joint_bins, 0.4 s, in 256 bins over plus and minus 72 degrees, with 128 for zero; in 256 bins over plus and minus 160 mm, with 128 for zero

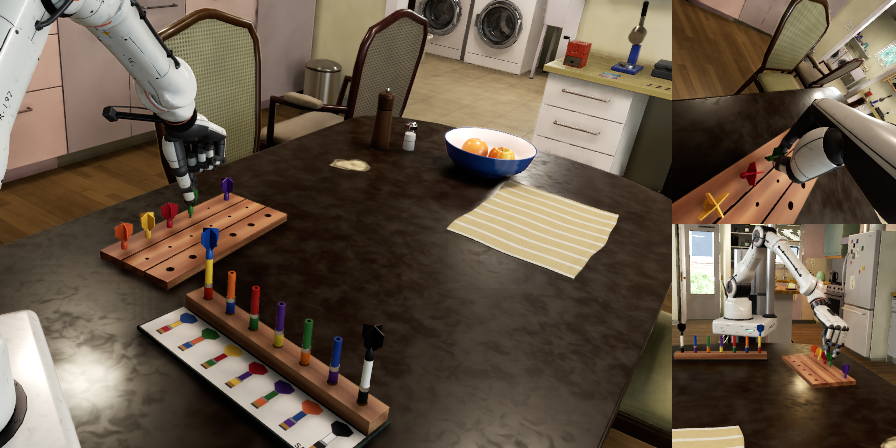R joints -49 37 90 -10 17 -10, 538 553 77, 11 -8 -99, 55 83 0, 0, tips 21 52 176, 23 76 178, 9 64 89, -15 60 80, -31 60 72. Torso joints 460. Camera 102 -638 659, 50 74 -45, 85 -51 11

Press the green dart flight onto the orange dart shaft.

137 114 140 147 130 102 0 128 128 128 128 128 128 128 128 128 128 128 128 128 128 128 128
